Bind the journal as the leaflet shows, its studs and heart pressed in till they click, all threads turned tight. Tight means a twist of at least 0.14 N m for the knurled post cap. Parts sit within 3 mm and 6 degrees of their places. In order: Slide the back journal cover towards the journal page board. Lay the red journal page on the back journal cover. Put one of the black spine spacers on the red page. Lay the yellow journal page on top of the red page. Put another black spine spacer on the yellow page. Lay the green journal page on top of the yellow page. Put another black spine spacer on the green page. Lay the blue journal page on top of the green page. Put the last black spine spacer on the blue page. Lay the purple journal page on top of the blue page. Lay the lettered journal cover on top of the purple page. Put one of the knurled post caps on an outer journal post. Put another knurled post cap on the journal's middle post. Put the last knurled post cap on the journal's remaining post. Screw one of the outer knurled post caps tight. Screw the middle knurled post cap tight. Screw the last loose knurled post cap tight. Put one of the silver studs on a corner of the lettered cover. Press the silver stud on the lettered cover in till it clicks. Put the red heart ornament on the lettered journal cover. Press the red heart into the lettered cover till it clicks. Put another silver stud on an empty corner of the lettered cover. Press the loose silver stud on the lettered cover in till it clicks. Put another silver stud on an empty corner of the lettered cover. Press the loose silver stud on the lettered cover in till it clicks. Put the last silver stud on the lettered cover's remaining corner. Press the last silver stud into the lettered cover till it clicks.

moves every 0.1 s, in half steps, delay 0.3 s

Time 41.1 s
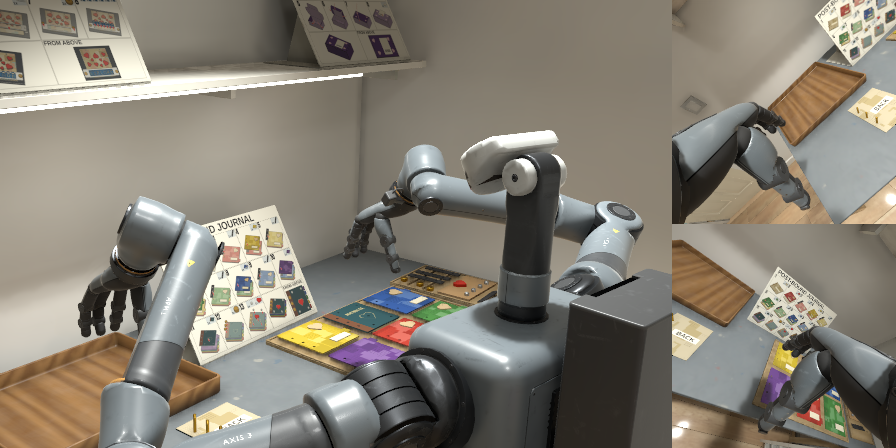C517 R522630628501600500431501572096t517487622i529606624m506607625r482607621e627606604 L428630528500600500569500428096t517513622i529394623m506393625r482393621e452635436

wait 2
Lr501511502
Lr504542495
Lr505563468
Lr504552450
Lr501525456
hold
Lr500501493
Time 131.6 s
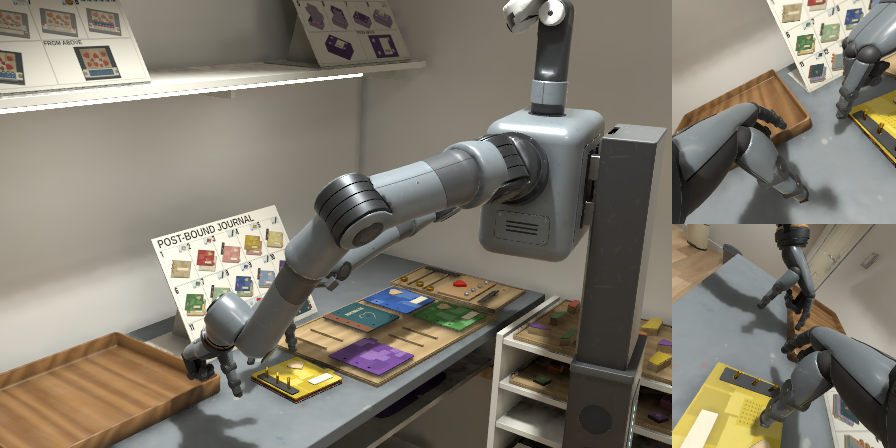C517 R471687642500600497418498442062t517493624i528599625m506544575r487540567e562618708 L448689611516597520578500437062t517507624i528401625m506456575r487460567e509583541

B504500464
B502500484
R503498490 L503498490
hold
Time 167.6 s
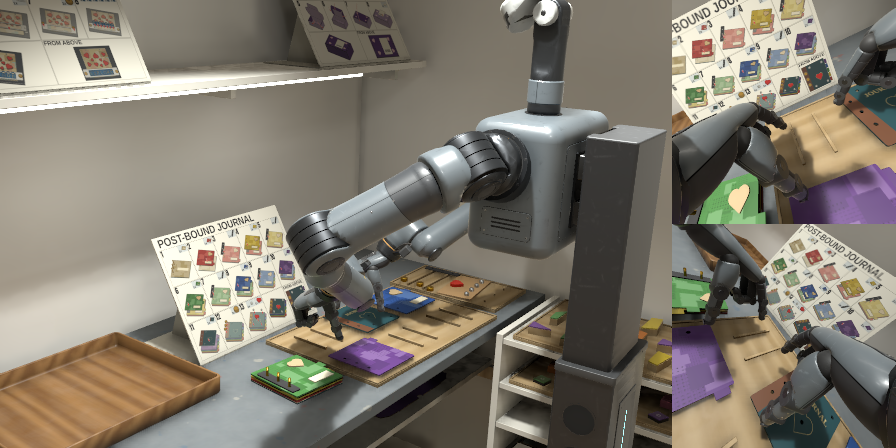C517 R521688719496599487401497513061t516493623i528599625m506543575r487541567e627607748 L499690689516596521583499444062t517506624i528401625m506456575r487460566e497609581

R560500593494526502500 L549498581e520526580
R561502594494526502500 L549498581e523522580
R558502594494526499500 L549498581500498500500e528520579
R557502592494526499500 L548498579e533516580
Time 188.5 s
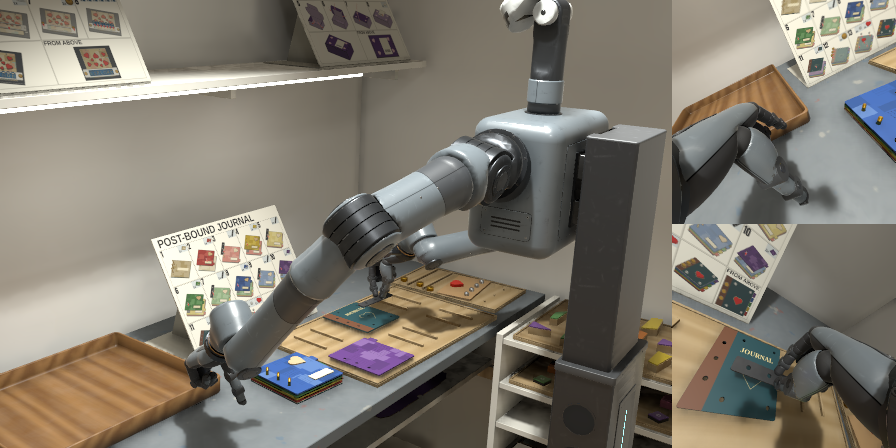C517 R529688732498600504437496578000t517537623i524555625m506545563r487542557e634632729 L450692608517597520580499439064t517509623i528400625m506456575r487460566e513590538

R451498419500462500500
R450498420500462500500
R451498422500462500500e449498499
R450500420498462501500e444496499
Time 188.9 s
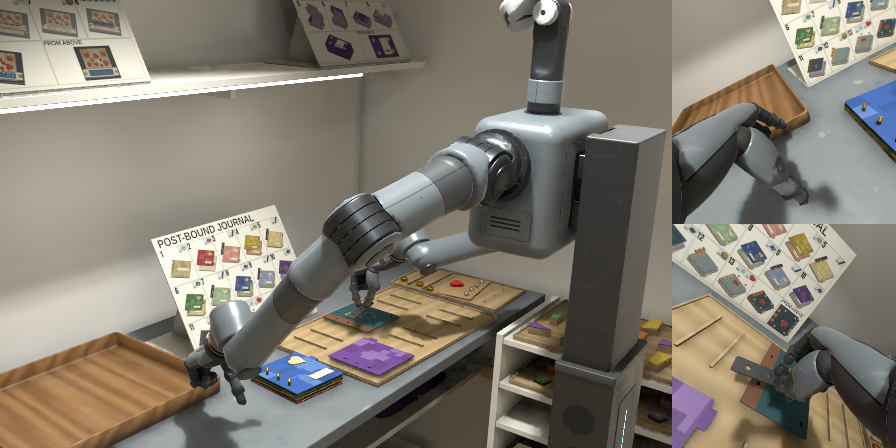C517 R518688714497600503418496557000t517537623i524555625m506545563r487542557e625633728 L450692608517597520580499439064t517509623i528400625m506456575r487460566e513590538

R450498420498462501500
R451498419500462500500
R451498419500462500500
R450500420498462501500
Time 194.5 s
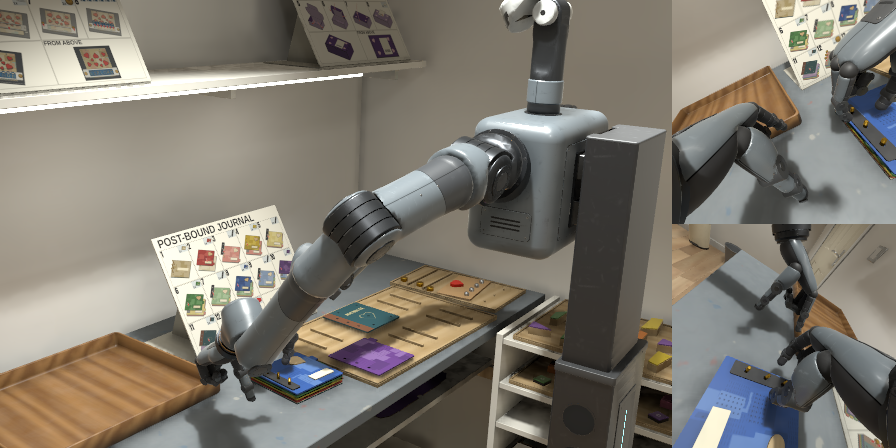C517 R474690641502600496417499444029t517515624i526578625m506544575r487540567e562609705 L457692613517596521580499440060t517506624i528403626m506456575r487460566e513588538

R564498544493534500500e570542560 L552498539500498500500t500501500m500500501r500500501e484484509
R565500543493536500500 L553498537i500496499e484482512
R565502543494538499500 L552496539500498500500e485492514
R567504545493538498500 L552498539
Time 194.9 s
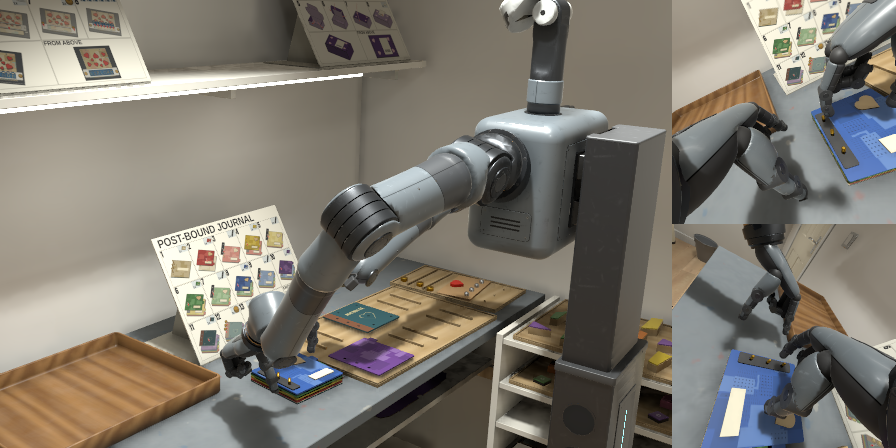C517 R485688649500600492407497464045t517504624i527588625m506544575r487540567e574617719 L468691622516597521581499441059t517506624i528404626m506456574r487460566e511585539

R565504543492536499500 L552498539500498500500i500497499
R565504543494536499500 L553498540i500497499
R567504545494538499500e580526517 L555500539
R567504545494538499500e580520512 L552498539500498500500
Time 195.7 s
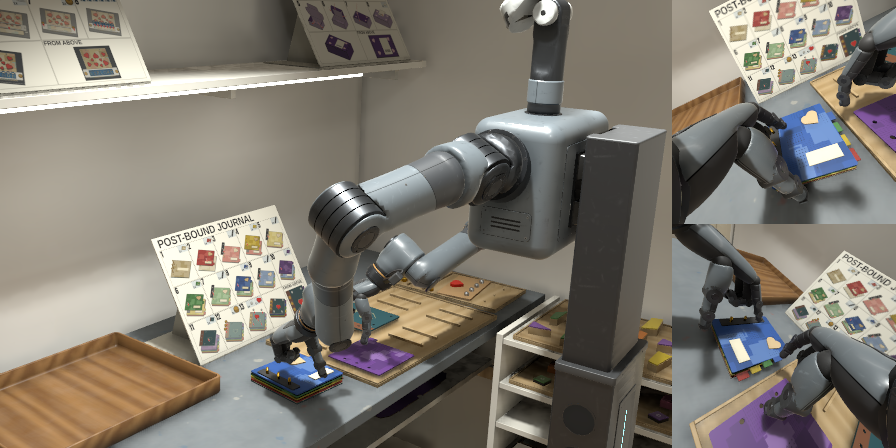C517 R513688668493598484402496519045t517504624i527588625m506544575r487540567e610630729 L491690639515596521583499444063t517507624i528400625m506456575r487460566e507588544

R566504540494536499500e576504498 L552498539
R564504542494536499500e575498496 L553498540500498500500
R564504542494536499500e572496496 L551500537
R560506540494534499500e565494493 L547502535
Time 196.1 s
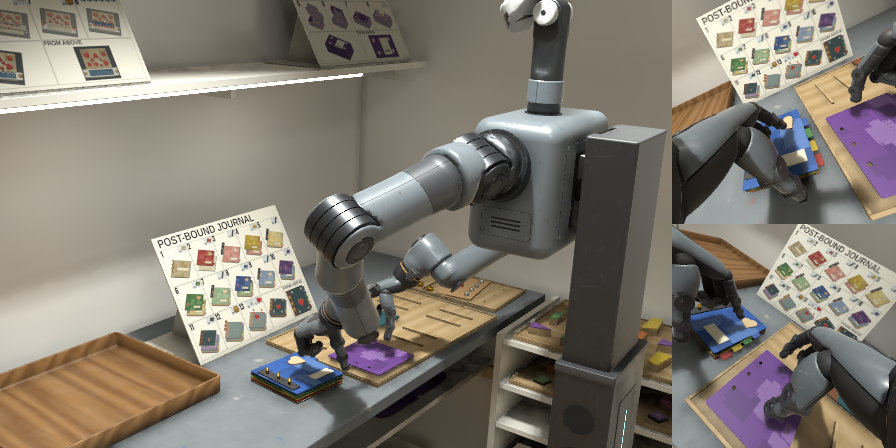C517 R527688677488598482411498545045t517504624i527588625m506544575r487540567e627632729 L502690647515596521583499445063t517507624i528400625m506456575r487460566e505594548

R550512533494528499500e554494492 L536506528
R538518524497522500500e540494493 L526510521500498500500
R524520515500514500500 L516514511
R513522508500508500500 L508514504
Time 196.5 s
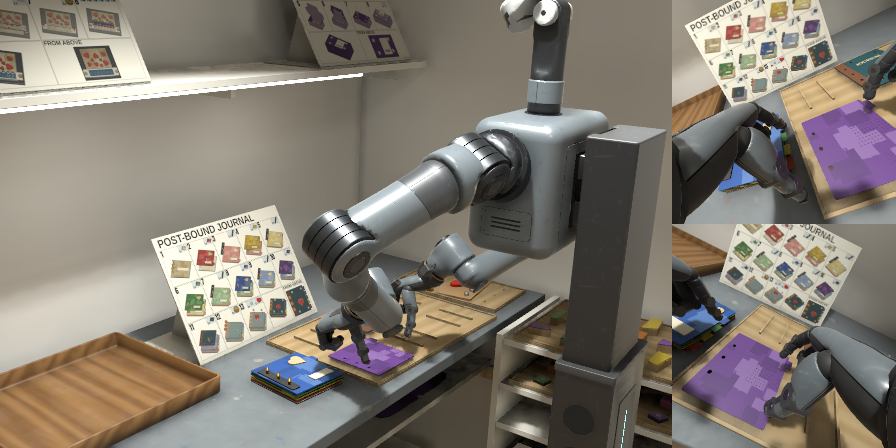C517 R540690685484597480425501566045t517504624i527588625m506544575r487540567e641631728 L512690655515597522584499445063t517507624i528400625m506456575r487460566e505602553

R504518502 L503510500
R501512502 L500506500
hold
R500502500
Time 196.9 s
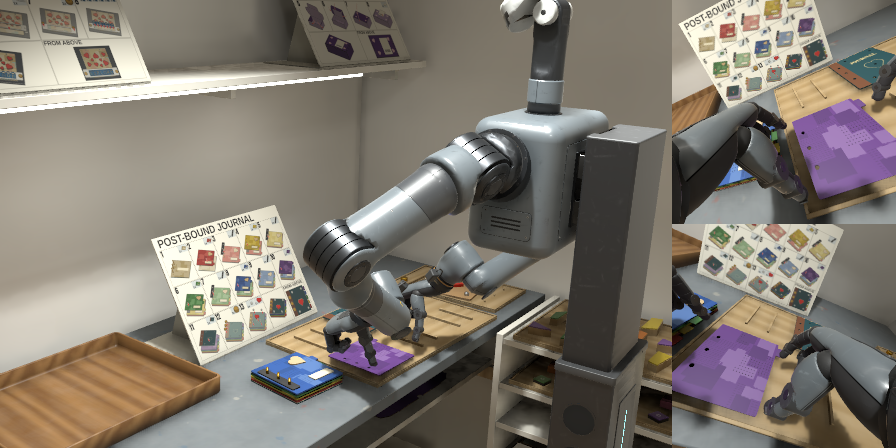C517 R543694688482597481430501571045t517504624i527588625m506544575r487540567e644631727 L514692656515597522584499446063t517507624i528400625m506456575r487460566e505605554

L500500500
hold
hold
R498504501 L498506504
R495512504 L498512507
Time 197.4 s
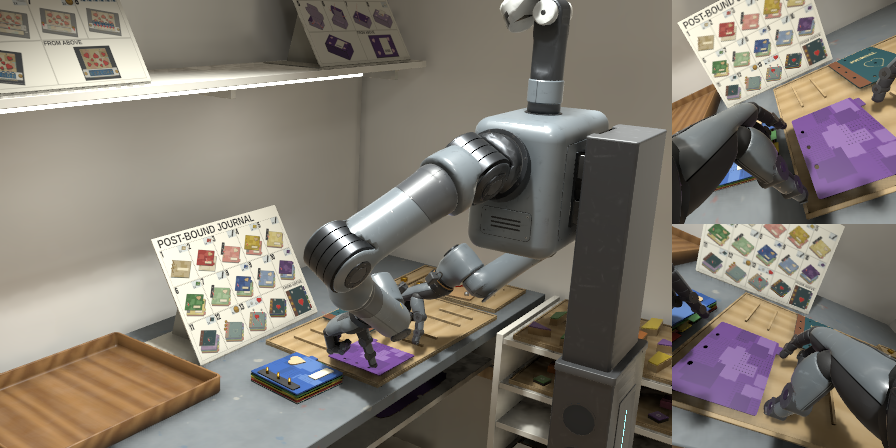C517 R543695688482597481430501571045t517504624i527588625m506544575r487540567e644631727 L514693656515596522584499446063t517507624i528400625m506456575r487460566e505605554

R494522505 L497518510499502498500
R494528505499498498500 L494524509e496512518
R495528504 L495526506e498512514
R497524502 L500524503e503514510
R500518500 L501516502
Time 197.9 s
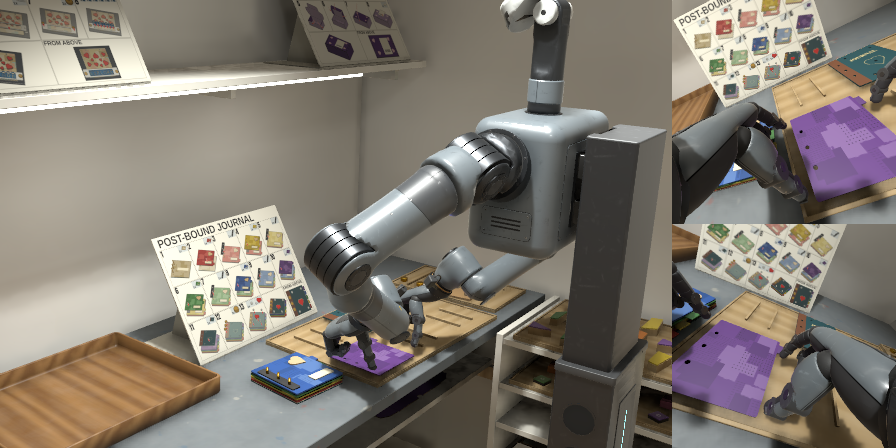C517 R542698688483597481430501571045t517504624i527588625m506544575r487540567e643632726 L513696658515597521584499445063t517507624i528400625m506456575r487460566e505608557

R499510496 L504510502
R498506494 L504504505
R496506491 L505500506
R494506492t502500500 L503500508t500499500i500501500
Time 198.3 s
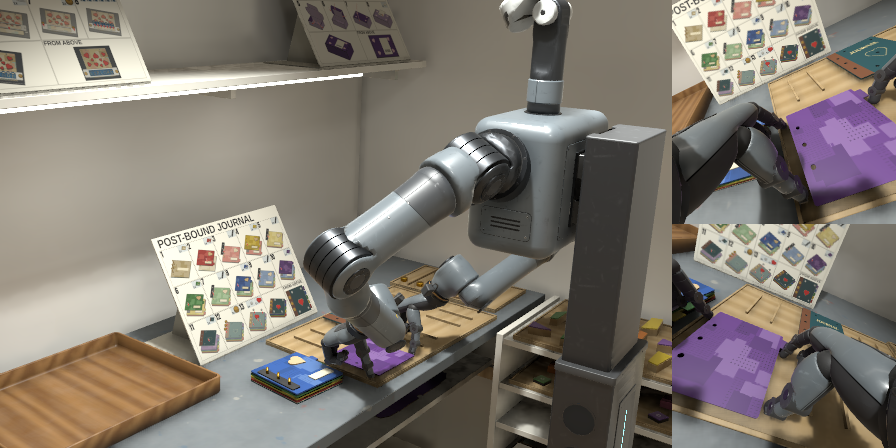C517 R541702689483597481429502570045t516504624i527588625m506544575r487540567e642632725 L513700658516597521584498445063t517507624i528400625m506456575r487460566e505610558

L504500505500500500500i500499500m500500499r500500499
R497506492500500503500 L504500505i500499500
Rt503501500 Lt501498501i500499500
Lm500500499r500500499
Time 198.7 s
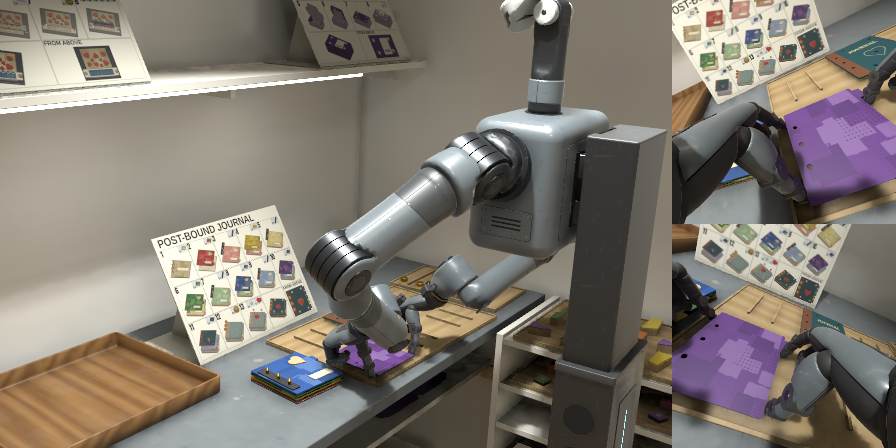C517 R541702688484597481429502570046t515503623i527588625m506544575r487540567e642633725 L514701659515597521584499446063t516507623i528400625m506456575r487460566e506611559

Rt504501501
hold
R497502492t504502501 L504496505
R497498492 L504492505
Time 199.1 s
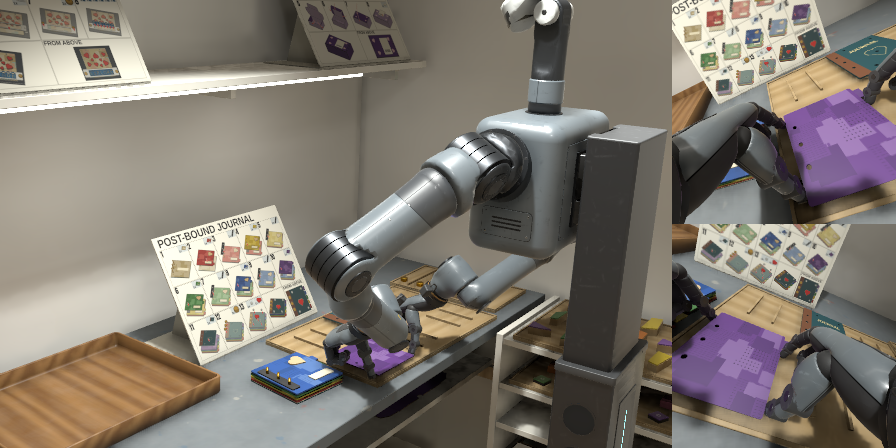C517 R541702688483597481429502571046t515503623i527588625m506544575r487540567e642633725 L514701659515597521584499446062t515507624i528400625m506456574r487460565e506611559

R497484492t502501500i500499500 L504480505
R494468492t501500500m500500499r500500499 L502466503
R485456486e486500505 L493456498
R473454478500500500500e472508499 L479454489
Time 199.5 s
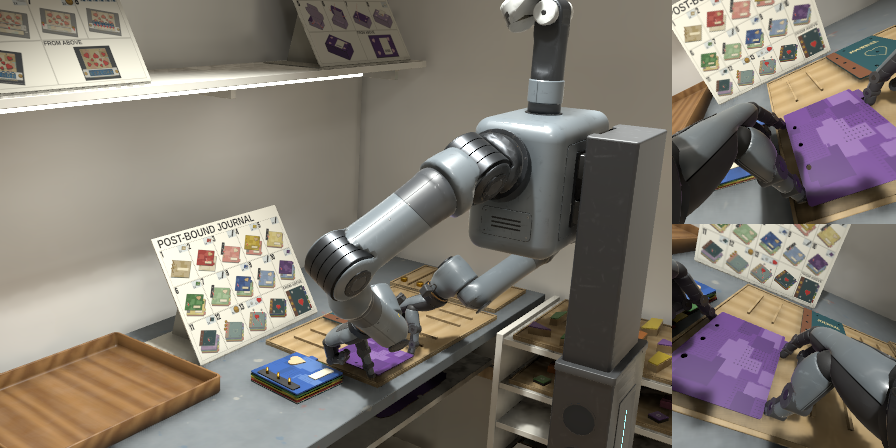C517 R541702688483597481429502571045t517504624i527588625m506544575r487540567e642633725 L514700659515597521584498446062t514506624i528400625m506456573r487460565e505610559

R453462465500502500500e452522486 L457462477500504500500
R437472453498502501500e434532472 L439472466500506500500
R422482444498502501500e420536460 L425482457502506499500
R416488438500502500500e410532450 L417490453502506499500
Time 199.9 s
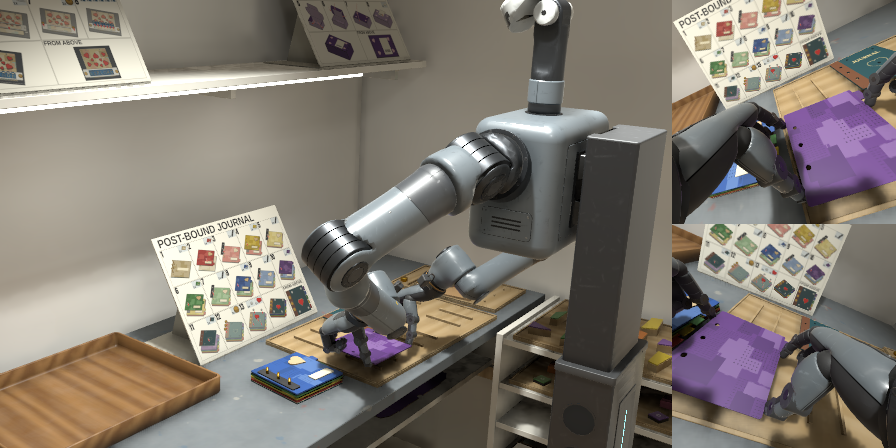C517 R538694686483597481430502571045t516504624i527588625m506544574r487540566e639633725 L511692658515597521584499446061t514506624i528400625m506456573r487460565e504604556

R413490435500504500500e406526446 L415494451502506499500
R416492438e412518446 L419494453
R427498447498502501500e427510453 L431498462502504499500
R443502458e443504461 L447504473
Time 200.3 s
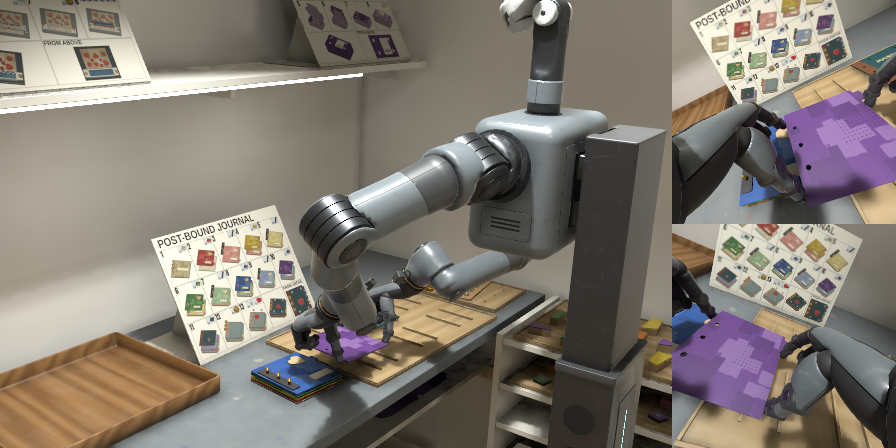C517 R521691674483597482432502573045t516504624i527588625m506544574r487540566e619642714 L493689647515597520582499443061t514506624i528400625m506456573r487460565e504590548

R463508471500500503500e462500473 L468508484
R480510483 L485512494
R491508492 L498510501501502502500
R498504494 L504508505
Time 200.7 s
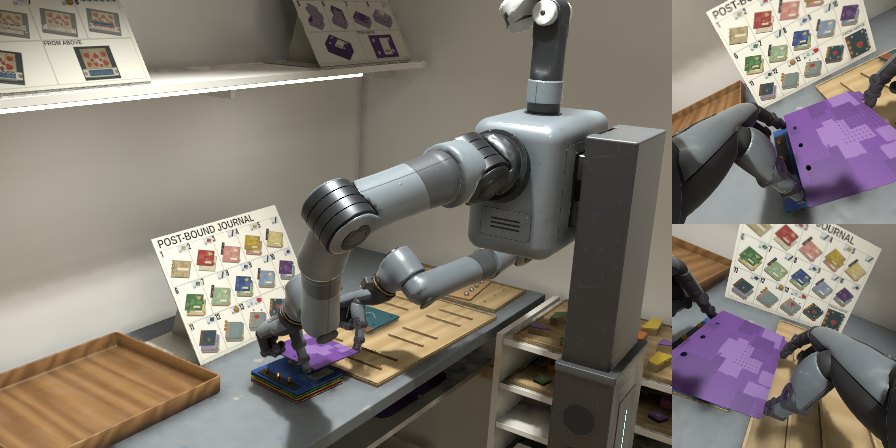C517 R507691665482597482434502575045t516504624i527588625m506544574r487540566e606643706 L478689638516597519581498441062t514506624i528400625m506456573r487460565e505586546

R499502496 L505502506502502499500
L506500505
hold
hold
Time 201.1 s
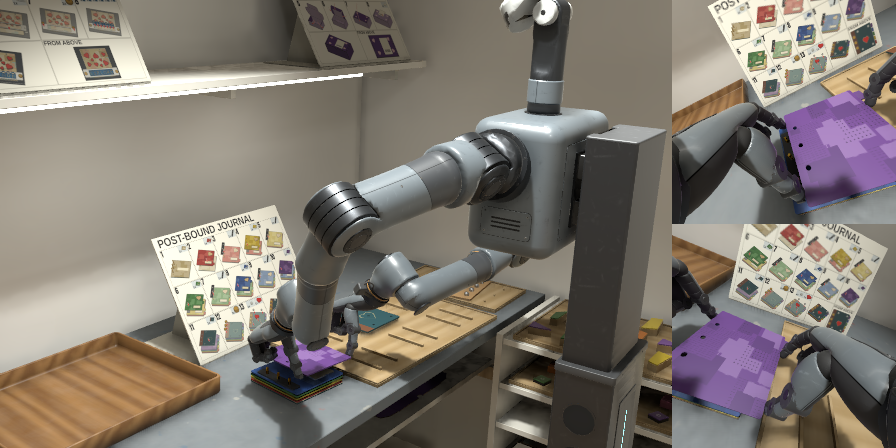C517 R506693664482597482434501575045t516504624i527588625m506544574r487540566e606643705 L477691638516597519581499441061t514506624i528400625m506456573r487460565e505588546

hold
R495498494 L502500503
R492498489499498498500 L499500498
R487498482 L495502494500500497500
R483498480500498497500 L490504487502500496500
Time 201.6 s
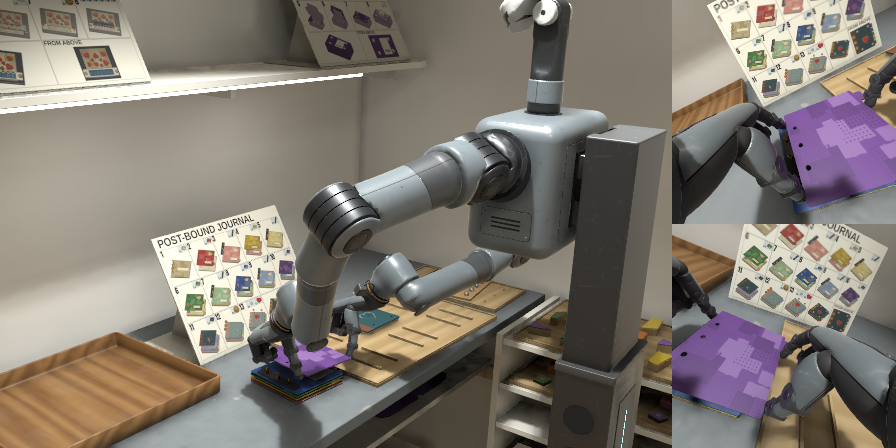C517 R505693664482597482434501575045t516504624i527588625m506544574r487540566e606643705 L476691637516597520581499441061t514506624i528400625m506456573r487460565e505588546

R481500479 L490506487
R483500480 L492508489502500496500
R489504486500498500500 L496508495
R493506490 L500508500
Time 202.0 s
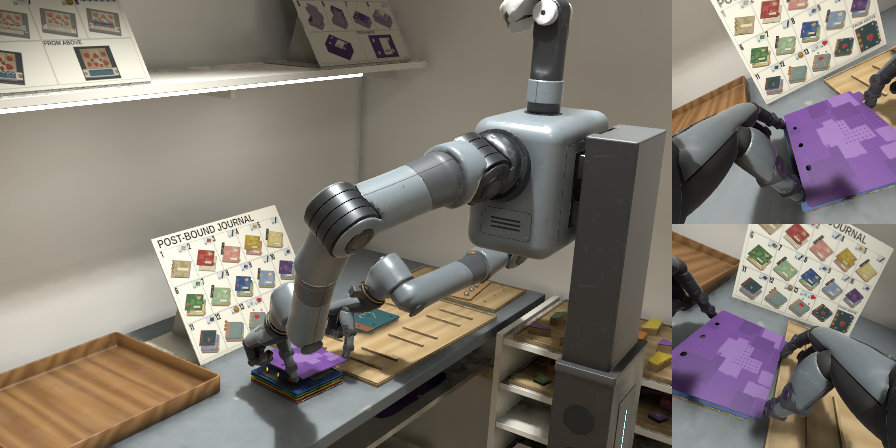C517 R503694661484597483434502575045t516504624i527588625m506544574r487540566e602643702 L474693634517596520581498441061t514506624i528400625m506456573r487460565e506588545

R495508494500498500500 L502508503
R498506494 L505508504
R499504496 L506506505
R499502496 L506504505
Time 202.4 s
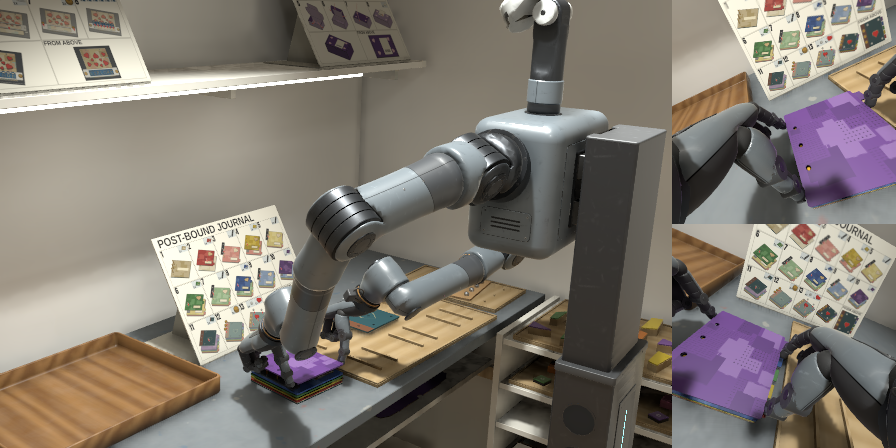C517 R501695659484597483434502575045t516504624i527588625m506544574r487540566e600643700 L472694633518596520581497441061t514506624i528400625m506456573r487460565e507589545

hold
hold
hold
R499500496 L505502506
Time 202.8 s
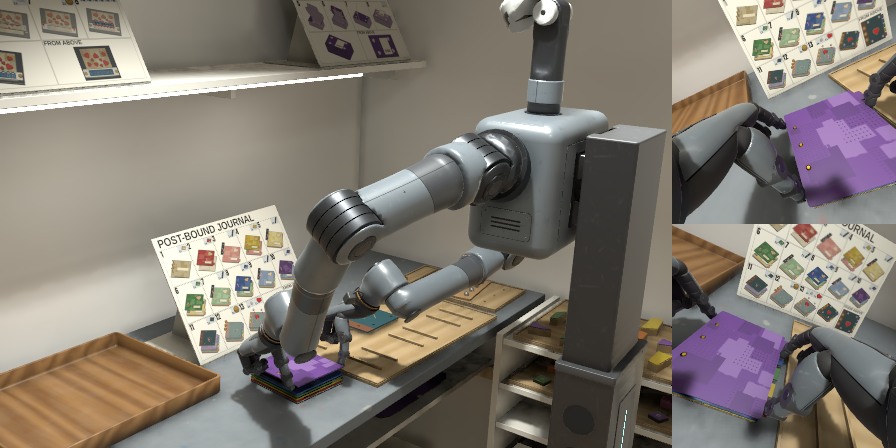C517 R501696659484597483434502575045t516504624i527588625m506544574r487540566e600643700 L472696633518596520581497441061t514506624i528400625m506456573r487460565e507590545

R499504496 L505504506
R499508496 L506506505
R498508494 L505510504
R498506494 L505508504
R499504496t501500500m500500499r500500499 L505506504
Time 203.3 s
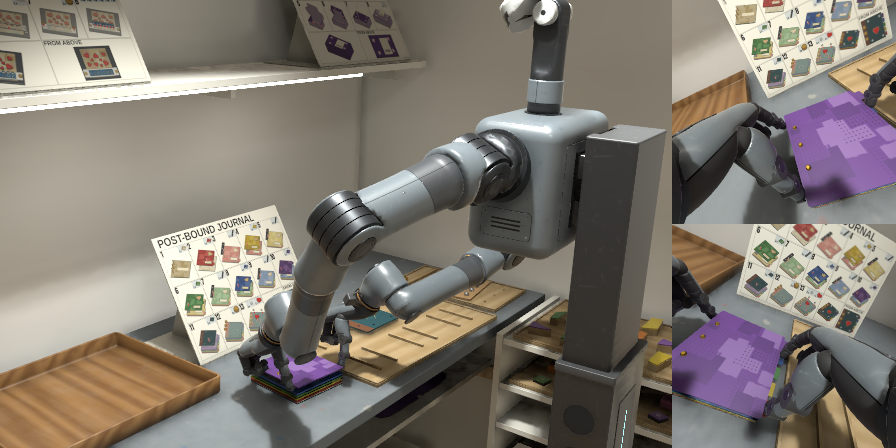C517 R501697659484597483434502575045t516504624i527588625m506544574r487540566e600643700 L472696633518596520581497441061t514506624i528400625m506456573r487460565e507591545

R502502499 L502502503t503500500
R505502504t500499500i500501500m500500501r500500501 L499500498t503502500i500499500m500500501r500500501
R508502507t500498500i500502500 L496500495t502503500m500500502r500500502
R509500508m500500502 L494498495
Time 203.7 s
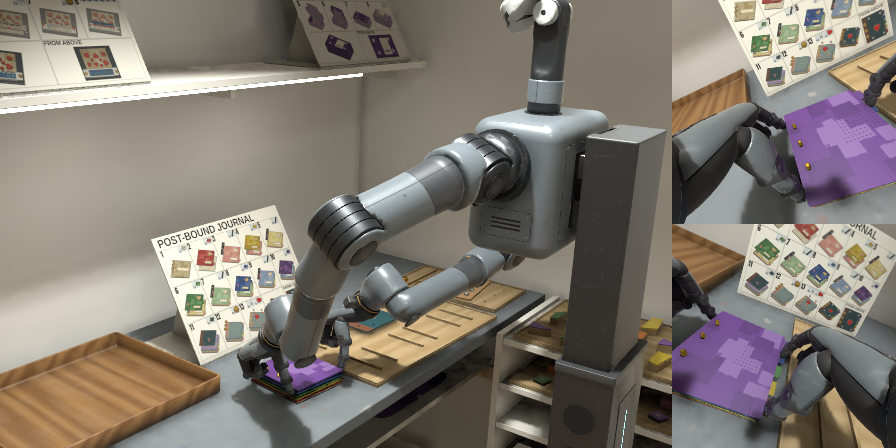C517 R501698659484597483434502575045t516504624i527588625m506544573r487540565e601643700 L472698633518596521581497441061t514506624i528400625m506456573r487460565e507593545

R509492508i500502500 L494490495
R505486506e501496512 L494484495
R502490503
hold
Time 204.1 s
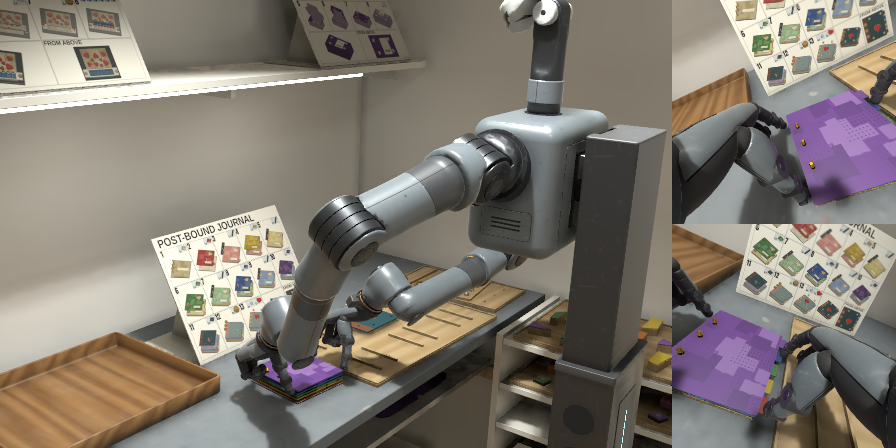C517 R503698660484597483433502574048t516502624i528590625m506544575r487540566e602643701 L471697632519596521581497441065t516509623i529399625m506456575r487460567e508592545

R500498500 L502500499
hold
L500498500
R500494500 L501492502
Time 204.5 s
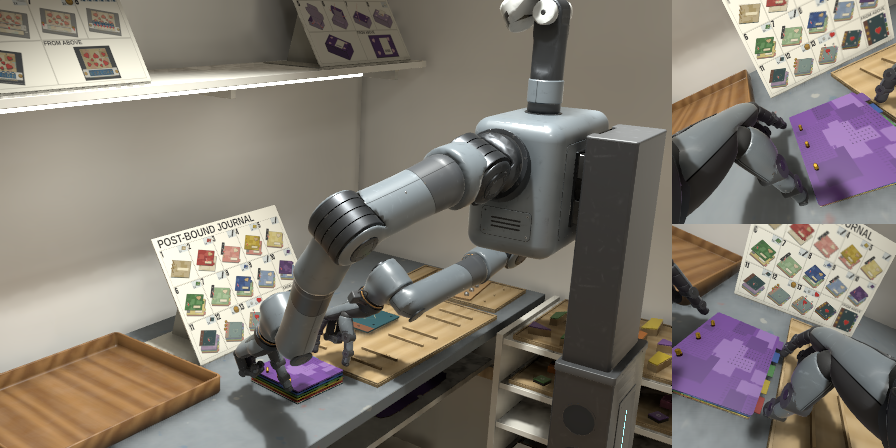C517 R503696661484597483433502574048t516502624i528591625m506544575r487540566e602643702 L471696631519596521581497441065t516509623i529399625m506456575r487460567e507590544

R501484502t501502500i500498500 L501484502t501498501i500502500
R504474509t501500500m500500499 L503474508t501499500i500501500m500500499r500500499
R509468518r500500499 L508468517t500499500i500501500m500500499r500501500
R515468539t500501500i500499500m500501500r500500501 L516468538i500501500r500500499e482476516
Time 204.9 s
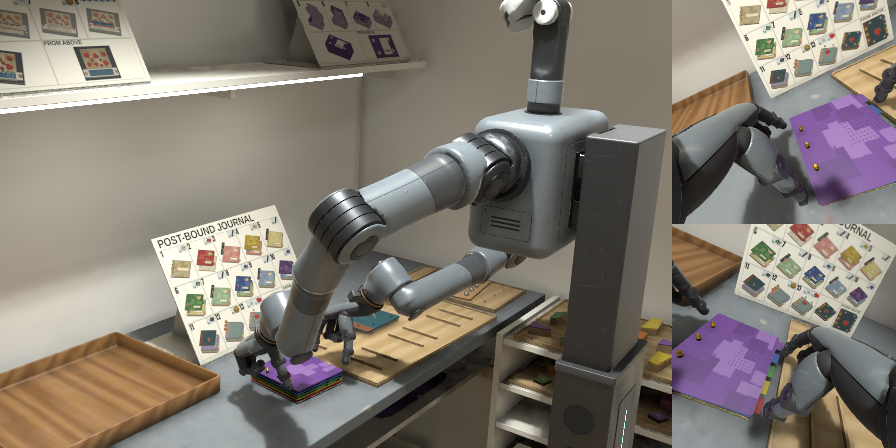C517 R503695661484597483433502574048t516502624i528591625m506544575r487540566e602643702 L471695631519596521581497441064t516509623i529399625m506456575r487460567e507590544

R524472562500498500500i500499500m500500499r500500499 L525474556501498502500i500501500m500500501r500500501e477486525
R533486580m500500501r500500501 L534486577m500500501e472508539
R540496595500498500500i500498500m500499500r500500499 L541496594
R542500601i500499500m500500501r500500501e566476563 L546502601498498501500i500499500
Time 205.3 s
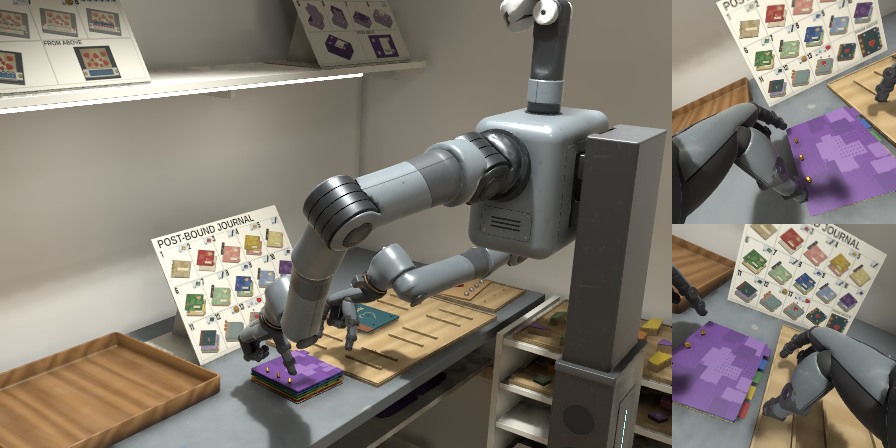C517 R506689667484597483433502574047t517503624i527589625m506544574r487540566e605642706 L473688637519596521581497441062t517507623i528401625m506456574r487460566e505585545

R540502603498498501500i500501500e566470563 L545504599
R540502603i500501500e566466558 L545502599
R542502601501498502500e564462552 L545502599500498500500
R542502601e563458547 L545504599
